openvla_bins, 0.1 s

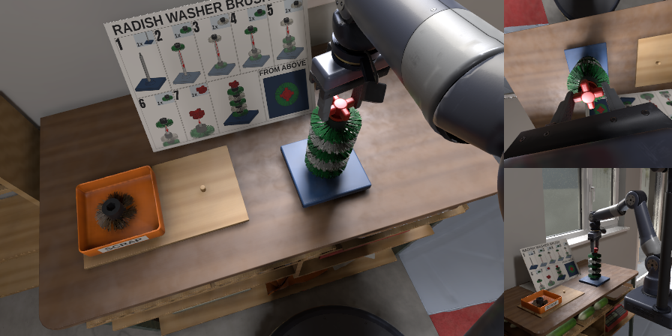R 152 -106 592, 6 46 89, -91 38 -13, 53. Base. Camera 718, -6 -46 -88

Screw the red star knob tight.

128 128 128 128 128 129 157 128 128 128
